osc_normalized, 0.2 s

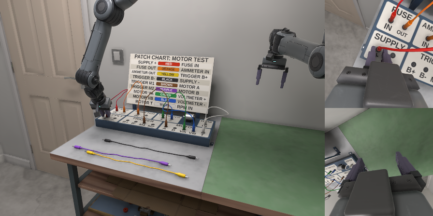R 369 -78 1121, 0 2 -100, 1 -100 -2, 94. L 12 654 928, 52 27 -81, 43 -90 -2, 21. Base. Camera -732 -156 1353, 80 49 -34, 52 -85 1

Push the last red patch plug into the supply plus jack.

[0.000, 0.000, 0.000, 0.000, 0.000, 0.000, -1.00, -0.003, 0.000, 0.000, 0.000, 0.000, 0.000, 0.54, 0.000, 0.000, 0.000]
